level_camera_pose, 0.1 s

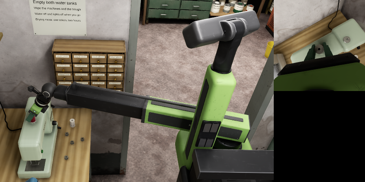R -477 1168 1131, -50 86 11, 21 0 98, 31. Camera 1470, 5 64 77, 100 -8 0
R381792533450586511521500598031

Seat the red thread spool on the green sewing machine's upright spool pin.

R381792533450586511521500598046
